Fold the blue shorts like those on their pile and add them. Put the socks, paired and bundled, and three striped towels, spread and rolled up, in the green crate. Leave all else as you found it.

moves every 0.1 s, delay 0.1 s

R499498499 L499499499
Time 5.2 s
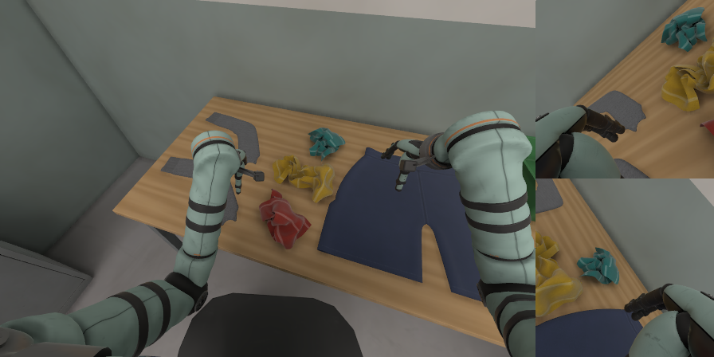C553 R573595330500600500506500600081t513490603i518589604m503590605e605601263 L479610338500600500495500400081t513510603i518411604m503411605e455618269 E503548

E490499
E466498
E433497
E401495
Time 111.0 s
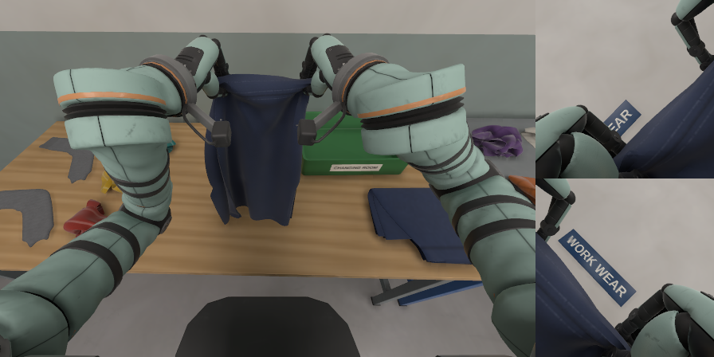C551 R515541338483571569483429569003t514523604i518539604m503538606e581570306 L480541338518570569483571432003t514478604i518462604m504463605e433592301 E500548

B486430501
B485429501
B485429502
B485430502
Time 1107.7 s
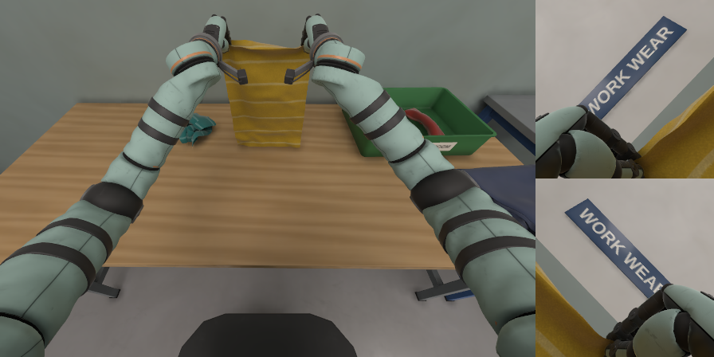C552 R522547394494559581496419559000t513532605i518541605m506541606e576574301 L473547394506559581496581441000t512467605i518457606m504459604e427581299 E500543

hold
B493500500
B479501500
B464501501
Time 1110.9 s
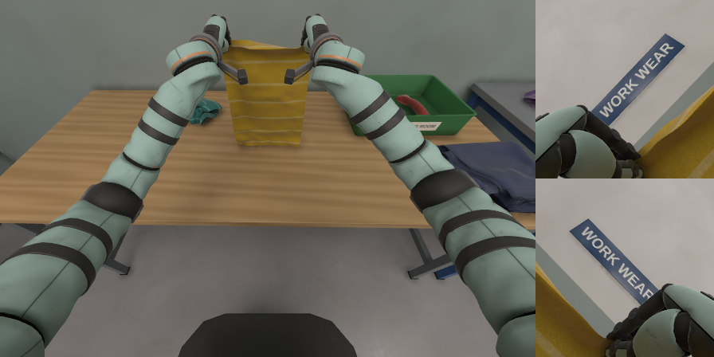C552 R522547394494559581496419559000t513532605i518541605m506541606e576574301 L473547394506559581496581441000t512467605i518457606m504459604e427581299 E500543

hold
hold
hold
hold
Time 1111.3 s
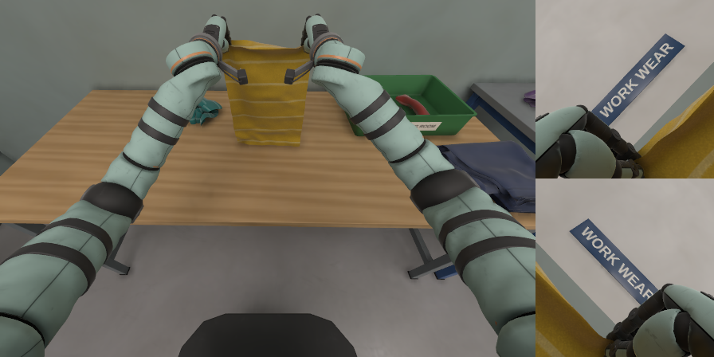C552 R522547394494559581496419559000t513532605i518541605m506541606e576574301 L473547394506559581496581441000t512467605i518457606m504459604e427581299 E500543

hold
hold
hold
hold
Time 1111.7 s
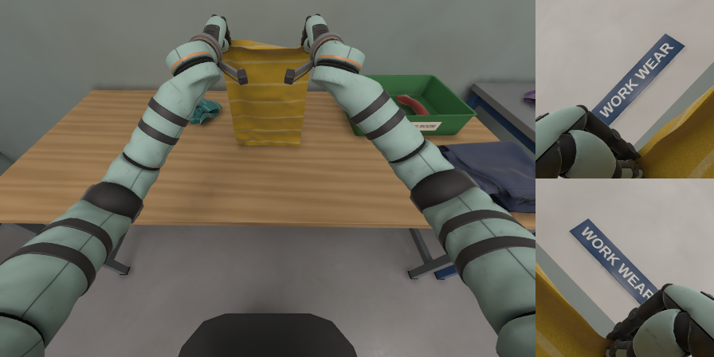C552 R522547394494559581496419559000t513532605i518541605m506541606e576574301 L473547394506559581496581441000t512467605i518457606m504459604e427581299 E500543

hold
hold
hold
hold
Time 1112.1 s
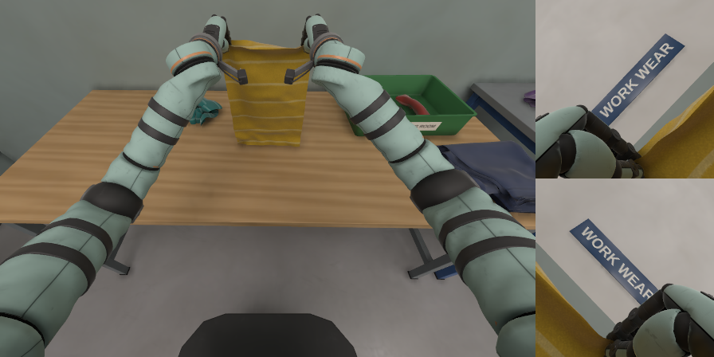C552 R522547394494559581496419559000t513532605i518541605m506541606e576574301 L473547394506559581496581441000t512467605i518457606m504459604e427581299 E500543

hold
hold
hold
hold
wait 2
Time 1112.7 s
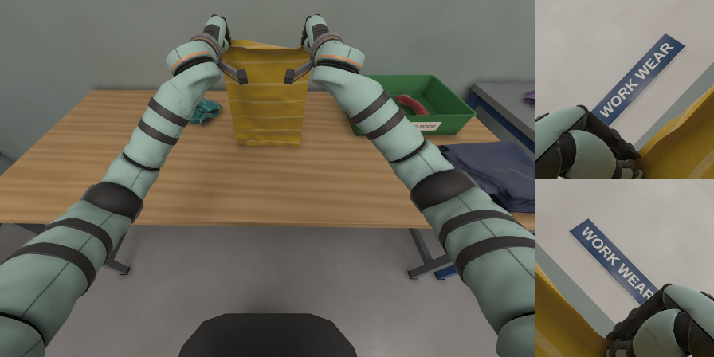C552 R522547394494559581496419559000t513532605i518541605m506541606e576574301 L473547394506559581496581441000t512467605i518457606m504459604e427581299 E500543

R501500491499500500500 L501500492499500500500
R501503484498500500500 L501503484498500500500
R502505477497501500500 L502505477497500500500
R502508472497501499500 L502508472497500501500
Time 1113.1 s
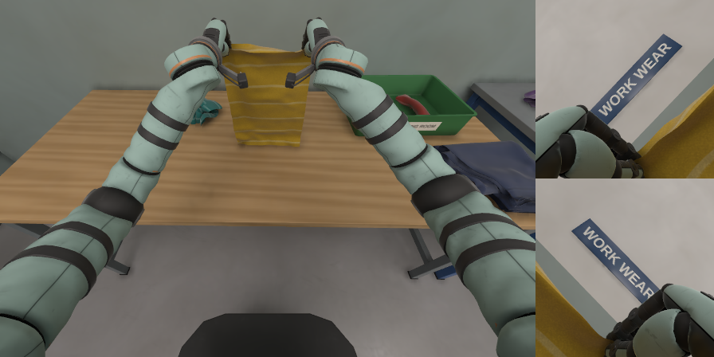C552 R523549390494560579496420560000t513532605i518541605m506541606e577576300 L474549390506561579496580440000t512467605i518457606m504459604e427583298 E500543

R501510470496500499500 L502510471496500501500
R501511471495500500500e505513492 L501511471495500500500
R500513472494501499500e504512492 L501513472494500500500
R500515473494500499500 L500515473494500501500
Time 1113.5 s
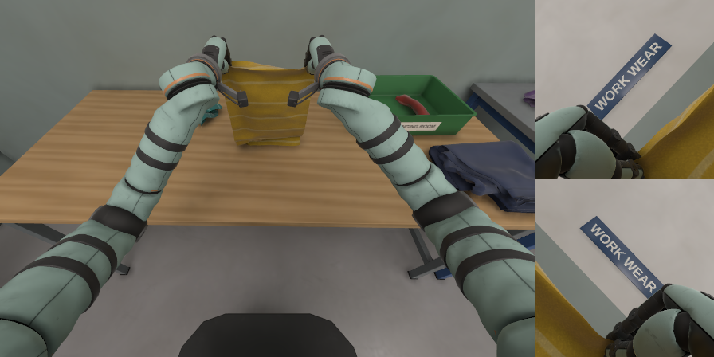C552 R523554377495565575496424565000t513532605i518541605m506541606e579583296 L474554377506565575495576435000t512467605i518457606m504459604e427591294 E500543

R499517474494500500500 L500517474494500501500
R499518475493500499500 L500518475493499501500e501514490
R500518476493500499500 L500519477493499500500
R500518478494500500500 L500519478494500500500
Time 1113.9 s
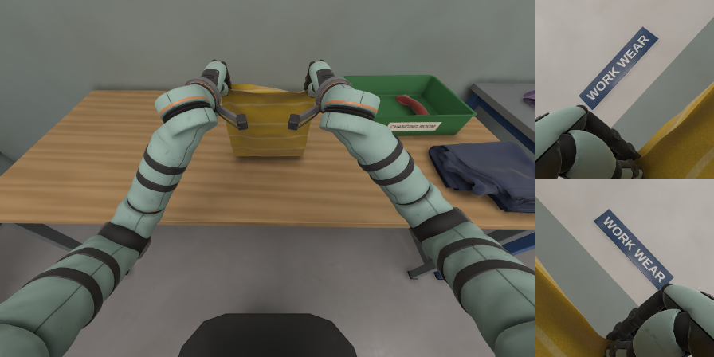C552 R523562366495572569495431572000t513532605i518541605m506541606e580590292 L474562366505572569495569428000t512467605i518457606m504459604e427598289 E500543

R499515483495500500500 L500515483495500501500
R499511489 L500510488496500501500
R500505494498500499500 L500505494498500500500
hold
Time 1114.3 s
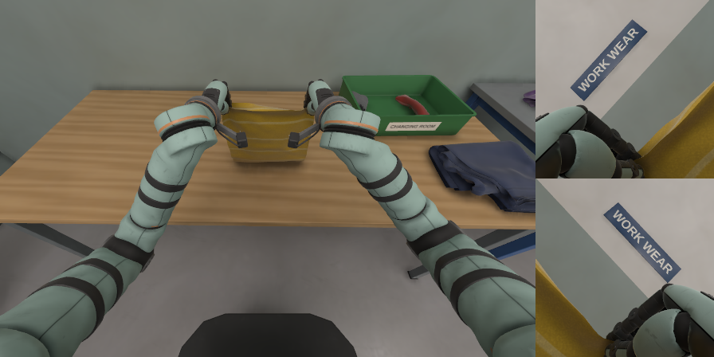C552 R523569360495576565495435576000t513532605i518541605m506541606e580595288 L474569360504576564494564424000t512467605i518457606m504459604e428603284 E500543

hold
hold
hold
hold
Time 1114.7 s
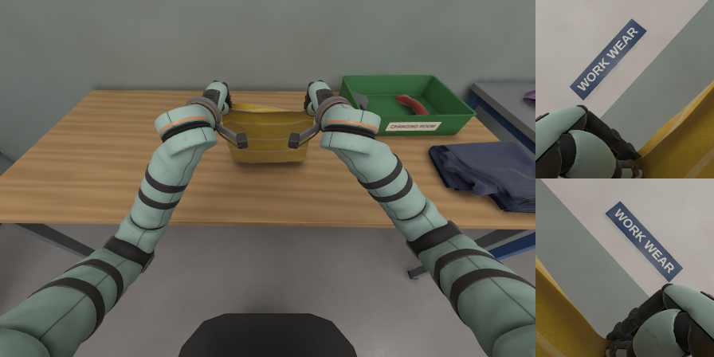C552 R523569360496577564494436577000t513532605i518541605m506541606e579596288 L474569360505577564494564424000t512467605i518457606m504459604e428603284 E500543

hold
hold
hold
hold
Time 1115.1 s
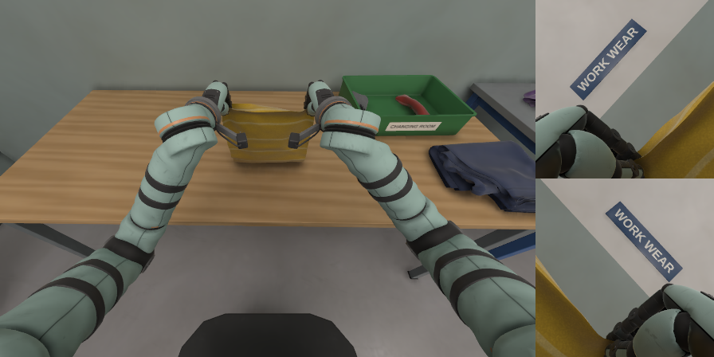C552 R523569360496577564494436577000t513532605i518541605m506541606e579596288 L474569360505577564494564424000t512467605i518457606m504459604e428603284 E500543

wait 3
R499504494498501500500 L500504494498500500500
R499511489495501500500e499506495 L500511489495500500500
R500517484493500500500e499509493 L500517484493500500500
R500520480491500500500e497513490 L500520480491500501500
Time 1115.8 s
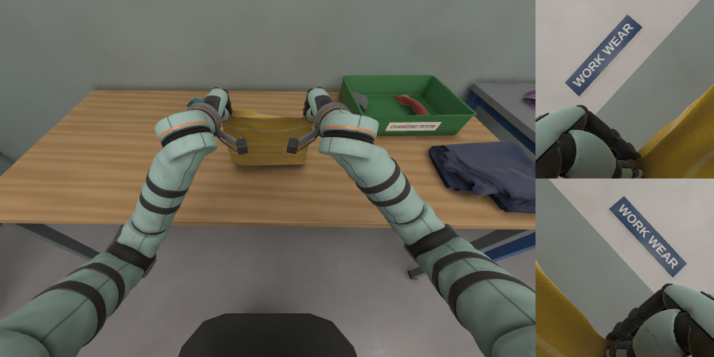C552 R523573357496580560495440580000t513532605i518541605m506541606e579597287 L474573357505580560495560421000t512467605i518457606m504459604e429605282 E500543

R500522479490501499500 L501522479490499501500
R499522480490501499500 L500521479490499501500e502508489
R499522479490500499500 L500522479490500501500e495506491
R499522479490500499500 L500522479490500501500e498507490
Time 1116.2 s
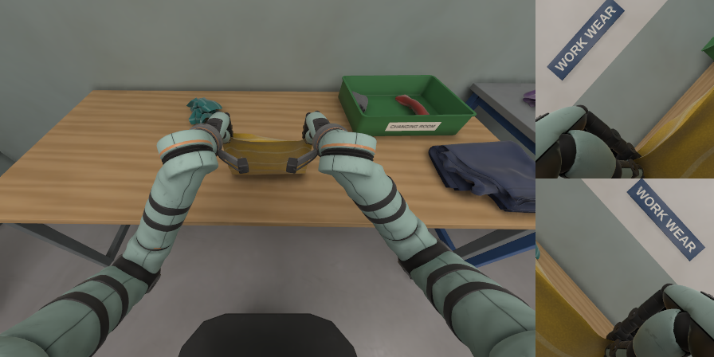C552 R523583348497588548495452587000t513532605i518541605m506541606e576603282 L474583348503588548494548413000t512467605i518457606m504459604e431610277 E500543

R499522479490501500500 L500522479489499500500e498507491
R500522479490501500500 L500522479489499500500e498507490
R500522479490501499500 L500522479490500501500e500508488
R499522479490501499500 L500521478490500501500e497506490
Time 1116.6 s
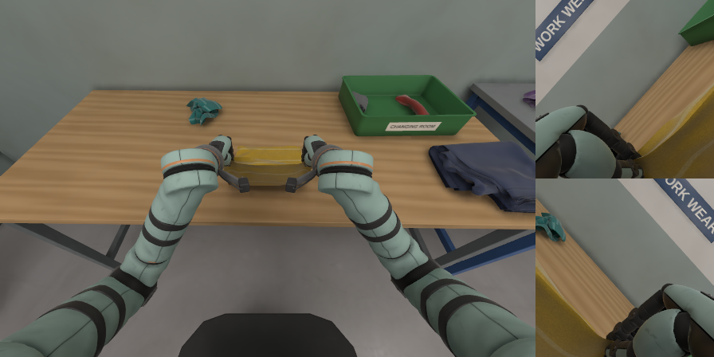C552 R523593339497593536496464593000t513532605i518541605m506541606e573610275 L474593339503593536495536407000t512467605i518457606m504459604e430613272 E500543

R499522478488500499500 L500522478488499501500e498505491
R500521479487500499500 L500521479487499501500e501505492
R500521479487501499500e492508488 L500521479487500501500e503506491
R500521478487501499500e495507490 L500521478487499501500e502505491
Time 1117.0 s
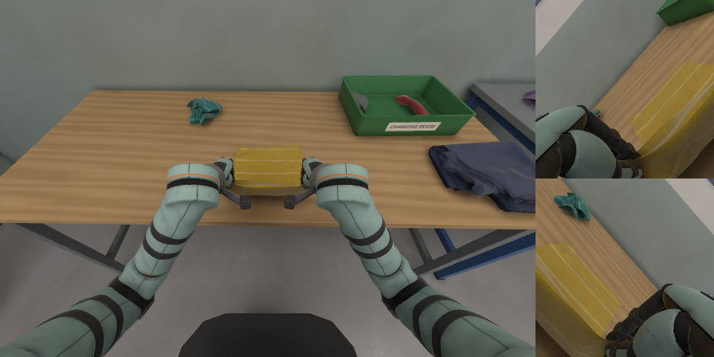C552 R523605329499598517496483598000t513532605i518541605m506541606e568616268 L474605329501598517495517402000t512466605i518457606m504459604e429616267 E500543

R500521478486501500500e496506490 L501521478486499500500e499503493
R499521480486501500500e498504492 L500521479485499500500e498503494
R499521482485500499500e496503494 L500520482484500501500e503503495
R500519485484500499500e492503495 L500518485485500501500e507503496
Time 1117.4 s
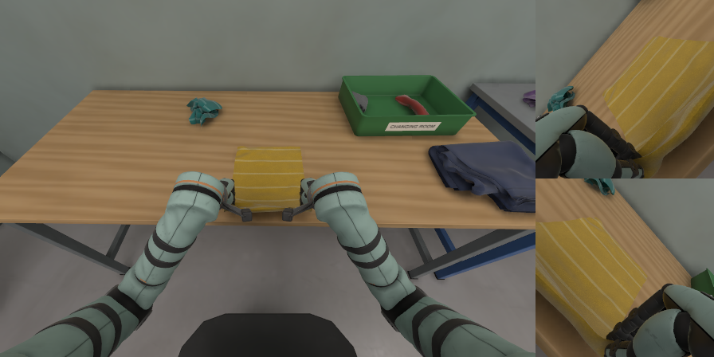C552 R522615319500600497497503600000t513532605i519541605m506541606e567619263 L474615319500600496496496400000t512466605i518457606m504459604e429618264 E500543

R500514489487500500500e491503496 L500514489488500501500e507502497
R500508493491500500500e493502498 L500509493491500500500e505501499
R500503496 L500503496495500500500
hold
